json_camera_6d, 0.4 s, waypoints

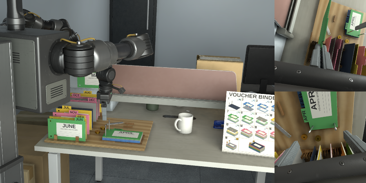R -155 107 1847, -1 93 37, -8 37 -93, 110. L -275 -119 2067, 48 87 14, -12 22 -97, 3. Base. Camera 1489, 3 -96 -27
{"right": {"position": [-0.155, 0.107, 1.847], "rotation": [0.997, 0.044, -0.071, -0.082, 0.369, -0.926], "gripper": 0.110}, "left": {"position": [-0.275, -0.119, 2.067], "rotation": [0.869, -0.446, -0.215, -0.124, 0.225, -0.967], "gripper": 0.003}, "base": [0.000, 0.000, 0.000]}

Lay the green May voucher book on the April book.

{"right": {"position": [-0.190, 0.060, 1.839], "rotation": [0.988, -0.073, 0.134, 0.148, 0.671, -0.727], "gripper": 0.110}, "left": {"position": [-0.235, -0.072, 1.975], "rotation": [0.789, -0.603, 0.117, 0.048, -0.129, -0.990], "gripper": 0.000}, "base": [0.000, 0.000, -0.001]}
